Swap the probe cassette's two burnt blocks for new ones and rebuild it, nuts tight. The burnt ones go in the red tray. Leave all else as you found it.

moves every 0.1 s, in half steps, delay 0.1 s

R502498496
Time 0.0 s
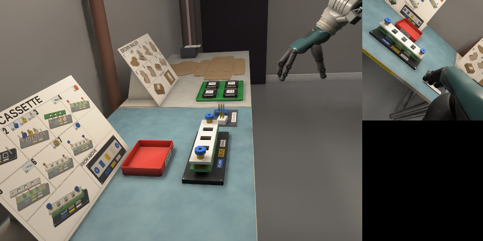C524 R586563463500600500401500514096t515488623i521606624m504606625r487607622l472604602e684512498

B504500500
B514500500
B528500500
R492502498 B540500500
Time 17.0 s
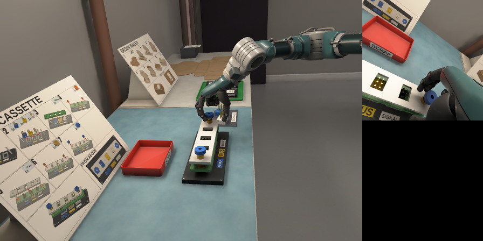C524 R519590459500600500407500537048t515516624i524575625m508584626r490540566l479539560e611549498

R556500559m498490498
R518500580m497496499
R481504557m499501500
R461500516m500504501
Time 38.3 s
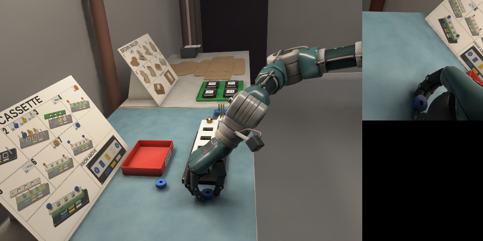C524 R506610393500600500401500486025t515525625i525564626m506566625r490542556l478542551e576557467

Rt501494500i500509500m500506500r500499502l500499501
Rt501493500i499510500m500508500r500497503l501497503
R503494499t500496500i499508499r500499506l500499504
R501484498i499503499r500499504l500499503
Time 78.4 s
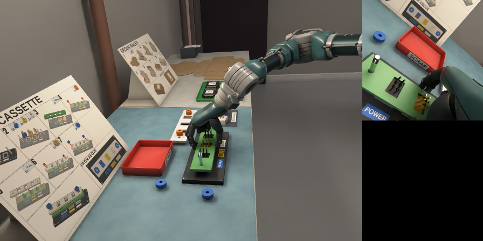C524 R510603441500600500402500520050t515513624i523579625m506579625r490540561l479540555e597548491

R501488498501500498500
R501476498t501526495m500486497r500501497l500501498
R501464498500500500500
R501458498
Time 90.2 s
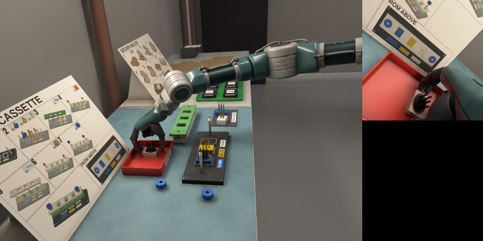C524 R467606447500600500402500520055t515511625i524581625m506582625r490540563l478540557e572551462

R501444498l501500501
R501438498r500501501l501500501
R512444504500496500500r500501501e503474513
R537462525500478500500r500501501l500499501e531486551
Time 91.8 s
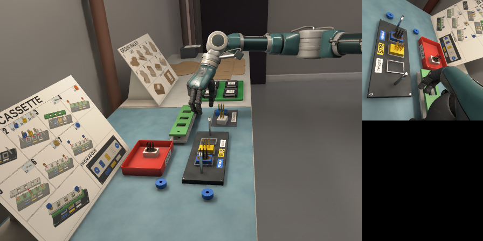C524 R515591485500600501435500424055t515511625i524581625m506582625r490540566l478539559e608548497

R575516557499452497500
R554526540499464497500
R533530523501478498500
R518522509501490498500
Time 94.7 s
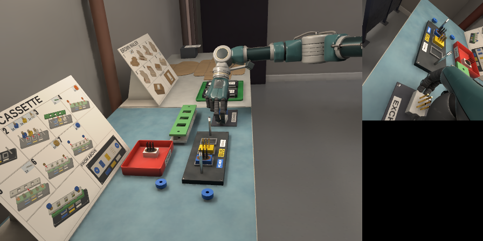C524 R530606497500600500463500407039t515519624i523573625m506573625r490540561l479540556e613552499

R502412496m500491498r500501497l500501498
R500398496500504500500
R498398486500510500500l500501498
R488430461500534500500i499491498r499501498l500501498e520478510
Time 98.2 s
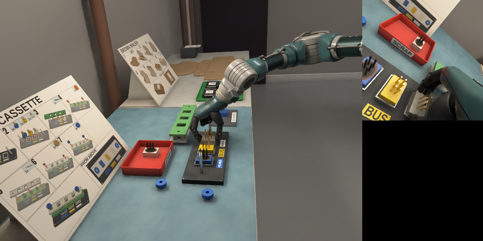C524 R512605455500600500402500521039t515518624i523572625m506572626r490543555l478542551e606551496

Rt500503500i500499500m500499500
Rt500499500i500501500m500501500
Rt500499500i500501500m500501500
Rt500498500i500502500m500502500
Rt500498500i500502500m500502500
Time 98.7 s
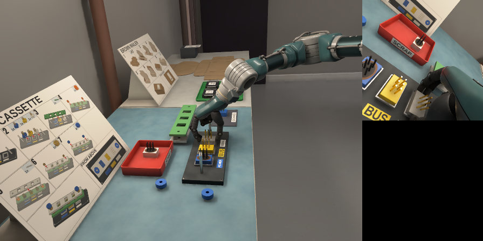C524 R512605455500600500402500521043t515516624i524574625m506574626r490543555l478542551e606551496

Rt500494500i500507500m500508500r500499502l500499501
R501492498t500496500r500496503l500499503
R501482498m500504499r500499505
R501468498r500499504l501499506
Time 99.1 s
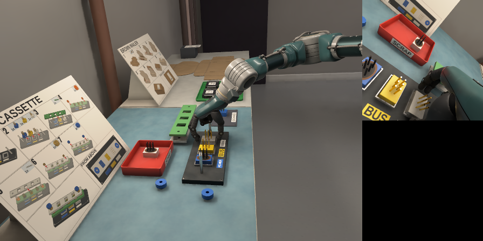C524 R512604455500600500402500521054t515512624i524581625m506582626r490540558l478541553e606551496

R504454497r500500506
R504446497l500500503
R502442496r500500504l500500502
R499436497e494476499
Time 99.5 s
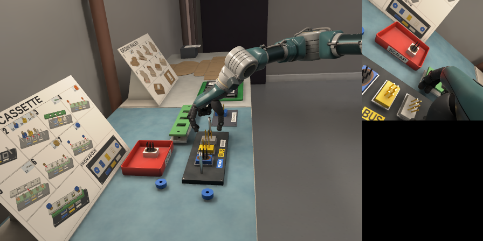C524 R513594455500600500402500521055t515511624i524581625m506582625r490540564l478540558e606549496

R500426496e492470498
R497434474e478476489
R492456438l501499500e461484479
R486480411
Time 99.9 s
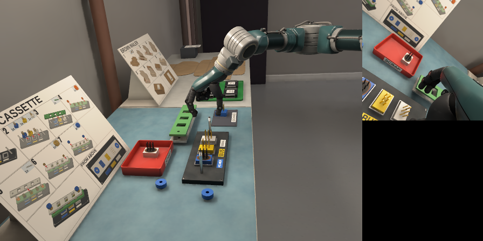C524 R512581451500600500402500521055t515511624i524581625m506582625r490540566l478540559e604543496

R483492403
R484506405
R487522413
R492546436
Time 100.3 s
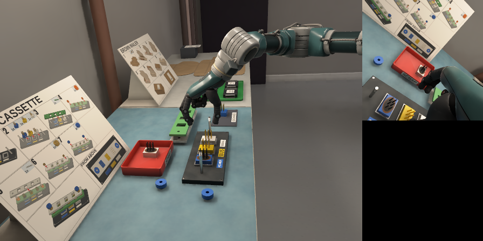C524 R508581432500600500402500521055t515511624i524581625m506582625r490540566l479539559e592543487

R498572468e489530486
R502586492e502532496
R503584499499500502500
R503568499
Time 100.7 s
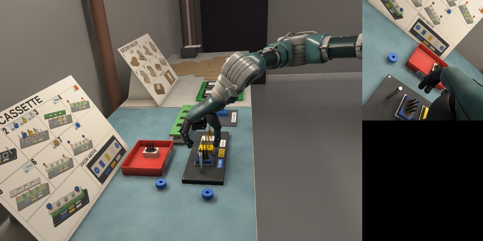C524 R507596426501600500402500521055t515511624i524581625m506582625r490540566l479539559e587549483

R504546497
R502524496t500505500i500495500m500495500
R502510496
Rt500505500i500495500m500495500
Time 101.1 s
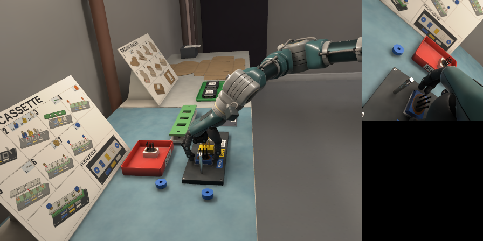C524 R507604426500600500402500521050t515514624i524579625m506579625r490540566l479539559e588554483

Rt500504500i500495500m500496500
Rt500504500i500495500m500496500
Rt500504500i500499500m500495500
Rt500502500i500498500m500499500
Rt501509498i499495499m500497499r500500498l500501499
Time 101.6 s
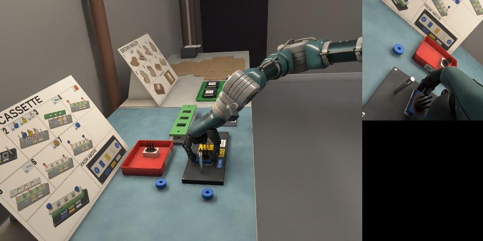C524 R507605426500600500402500521041t515518625i524575626m507574625r490540566l479539559e588554482

Rt501516497i499491498m500494498r500500497l500500497
Rt501517496i499491498m499492497r500500497
Rt501517496i499490498m499491497r500500497l501500497
R501492498t501517497m500491498r500500497
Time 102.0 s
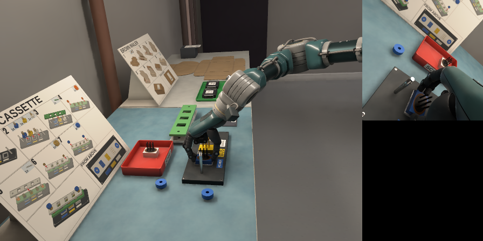C524 R507605426500600500402500521039t515520624i523574625m506574625r490540563l479539557e588554483

R501478498r500500497l501501498
R501460498r500500497l500500498
R501446498
R501438498r500501497l500500498
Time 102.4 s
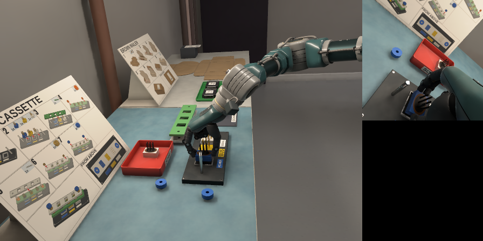C524 R507600426500600500402500521039t515519624i523573625m507574625r490540559l479540554e588552483

R503436499
R481446502e489470495
R444466506m499492498r499501499l500501499
R409484509
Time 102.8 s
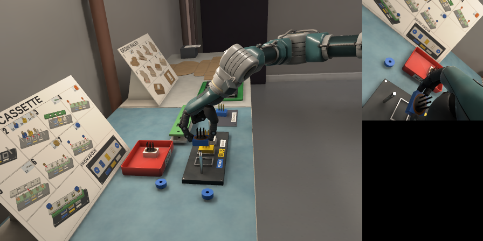C524 R504588427500600500402500521039t515519624i523573625m507573625r490541557l479540552e587547483

R390494510
R384500514500500500500r500501499l500501499
R386506515
R395518513e452498421
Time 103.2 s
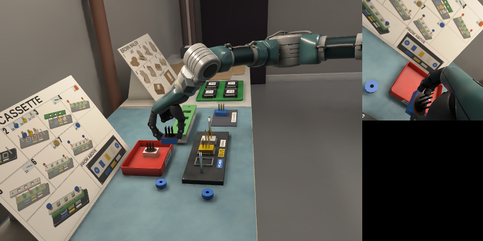C524 R481587430501600499402501521039t515519624i523573625m506573625r490542556l478541551e577546472

R412538510
R438548508
R470548503
R491532500
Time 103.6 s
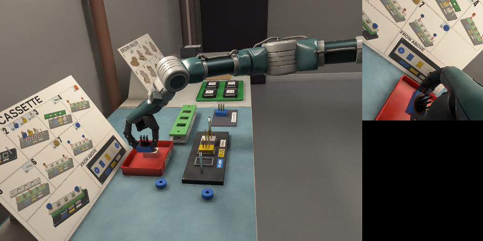C524 R465595433501600499402501521039t515519624i523573625m506574625r490542556l478541551e568547456

hold
R503502499
hold
hold
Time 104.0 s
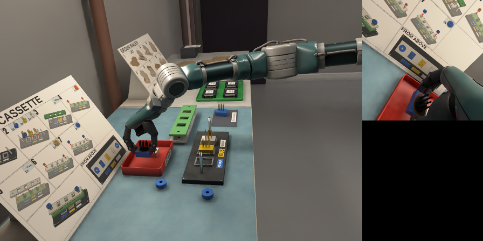C524 R464598433500600500402500521039t515519624i523573625m506573625r490542556l478541551e568549455

R501510498
R503524499
R503534499
R503536499
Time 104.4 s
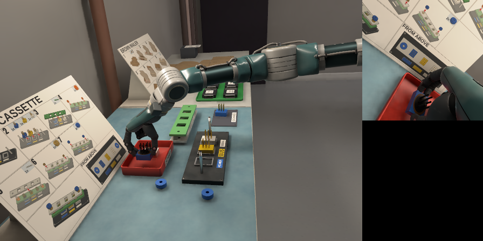C524 R464601433500600500402500521039t515519624i523573625m506573625r490542556l478541551e568550454

R504530497
R504520496
R502508496
hold
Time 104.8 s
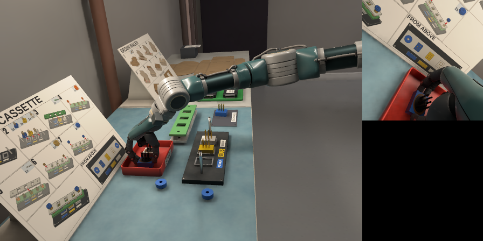C524 R464607433500600500402500521039t515519624i523573625m506573625r490542556l478541551e568553453

R503500499
hold
Rt501513497i500493499m500494498r500501500
Rt500504500i500498500m500498500r500501500
R502498496t500499500i500501500m500501500r500499500
Rt500499500i500501500m500501500r500499500
Rt500499500i500502500m500502500
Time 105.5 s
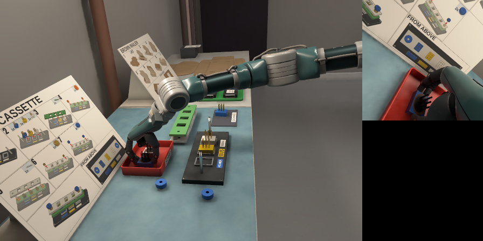C524 R464607433500600500402500521041t515518625i524574625m506574625r490543556l478541551e568553453

Rt500498500i500503500m500502500
Rt500495500i500506500m500505500r500500501l500499501
Rt500495500m500506500r500499502l500499503
R503494499i500504500r500499506
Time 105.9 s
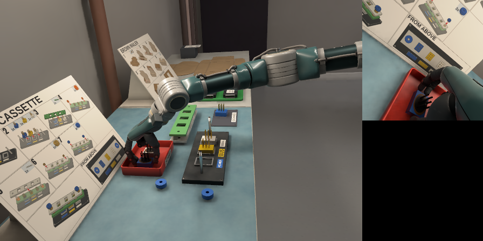C524 R464607433500600500402500521050t514514624i524579625m506579625r490542557l478541551e568553453

R504484500r500499504l501499506
R504468500l501500504
R504454497t501500500r500500502l500500503
R502446496l500500502
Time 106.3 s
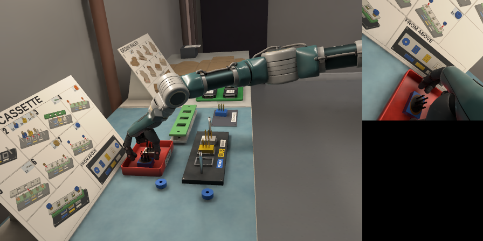C524 R464603433500600500402500521055t514512624i524582625m506582625r490541561l479540557e568552454

R504442497r500500502e494470499
R511448510r500500502e504472515
R532464536500502500500r500500502l500500501e521486548
R554482562r500500502e539496579
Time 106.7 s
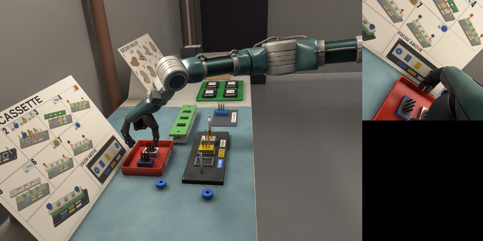C524 R465592434500600500402500521055t515512624i524582625m506582625r490541564l478540559e568547456

R566492579500504500500l501499501e555502592
R571496582500504500500
R573496583500504500500
R573498583
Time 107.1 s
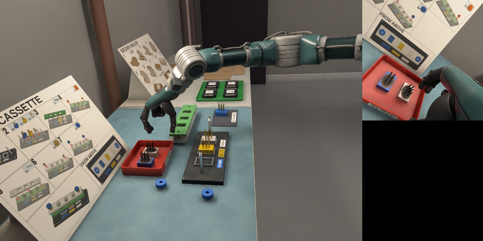C524 R479591451499600500403499524055t515512624i524582625m506582625r490540566l479539560e579546474

R570500584501504498500
R570500584
R571500582499504497500
R572498585498504499500e575490552
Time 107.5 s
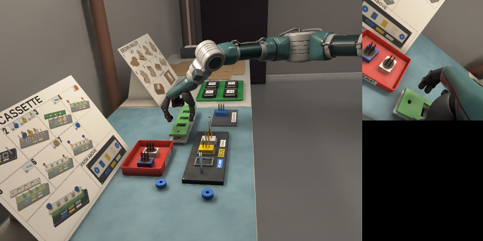C524 R494591469500600500403500526055t515512624i524582625m506582625r490540566l479539560e594547489

R570498584500504500500
R570498584
R571500582501504498500
R570498584
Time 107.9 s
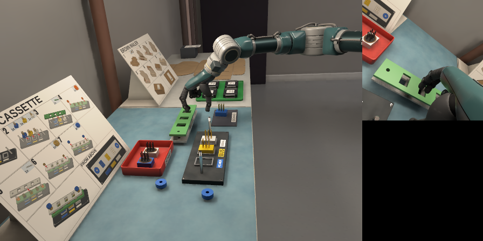C524 R508591486500600500404500528055t515512624i524582625m506582625r490540566l479539560e611546499

R570498584500504500500
R571500582500504500500
R568506578
R559512569500502500500
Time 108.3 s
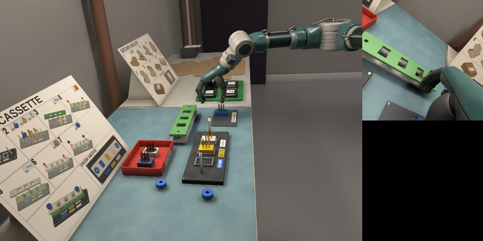C524 R523591504500600500405500531055t515512624i524582625m506582625r490540566l479539560e627544504

R544524551
R526528528500502500500
R511520510
R504508502
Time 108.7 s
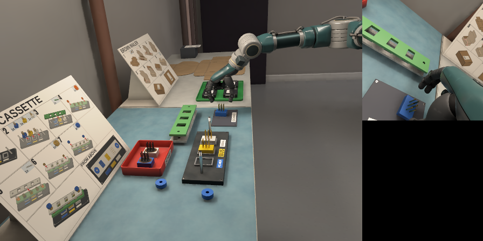C524 R531596513500600500405500532055t515512624i524582625m506582625r490540566l479539560e637543506

hold
hold
R502498496
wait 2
R502512496
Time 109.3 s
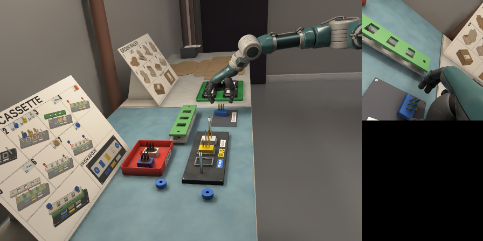C524 R531597514500600500405500533055t515512624i524582625m506582625r490540566l479539560e637543506

R501524498
R499534497500502500500
R499536497
R500534496
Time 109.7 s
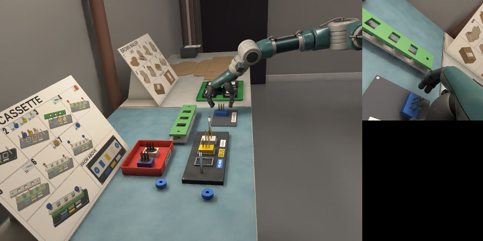C524 R531602514500600500406500533055t515512624i524582625m506582625r490540566l479539560e637544506

R502526496t500503500i500497500m500497500e494500499
R502516496t500505500i500495500m500495500
Rt500505500i500495500m500495500
Rt500504500i500495500m500495500
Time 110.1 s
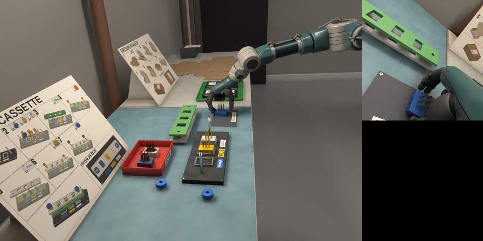C524 R530607513500600500406500533048t515515625i524578625m506578625r490540566l479539560e636545506

R503498499t500504500i500495500m500495500
Rt500504500i500495500m500495500
Rt499500500i500499500m500499500
Rt500507499i500498499m500498499l500500499
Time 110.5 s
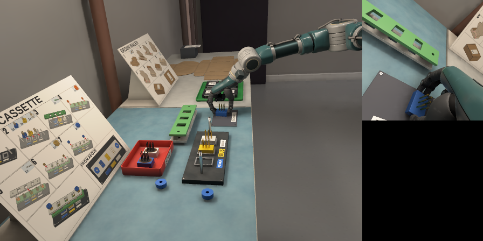C524 R531607514500600500406500533041t515517625i524574626m506574626r490540566l479539560e636545506

Rt501514497i499495498m500495498r500500497l500500497
Rt502518496i499492498m500492497
Ri499492499m500492498r500500497l501500497
R501494498t501517497i499491499m500491498r500500497l501501497
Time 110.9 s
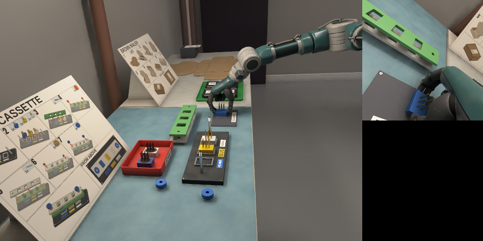C524 R531608514500600500406500533039t516519624i523574625m506574625r490540563l479539557e636545506

R501478498
R502456496r500500497l500500498
R502432496r500500497l500500498
R502414496
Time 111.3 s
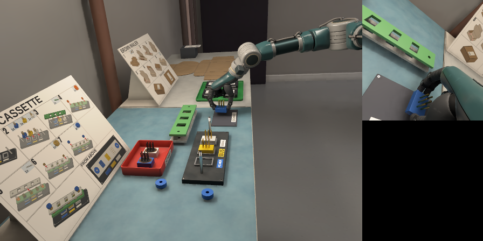C524 R531602514500600500406500533039t516519624i523573625m506573625r491540560l479540554e636544506

R500398496
R498396490r499501498l500501499
R492422458
R483456422501498498500
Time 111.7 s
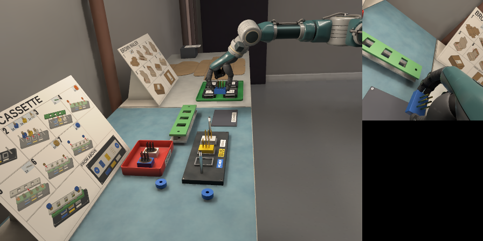C524 R530582512499600500406499534039t516519624i523573625m506573625r490541557l479540552e637541506

R476480399501496498500r500502499l500501499
R473492393500494500500e459500493
R473498391e452500490
R476498390500496500500e446500487
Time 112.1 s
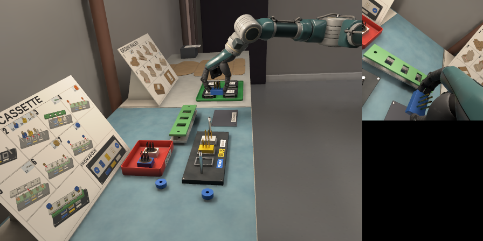C524 R524578492500600500405500531039t515519624i523573625m506573625r490543556l478542551e629541505

R476500390500494500500
R474498389500494500500
R473498391500496500500
R473498391500496500500
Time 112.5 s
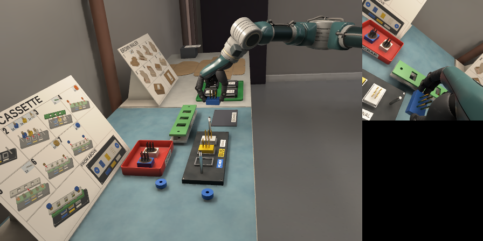C524 R519578470500600500404500527039t515519624i523573625m506573625r490543556l478542551e617542502

R475500392500496500500
R476498390500496500500
R476498390500494500500e430500457
R475500392e432498453
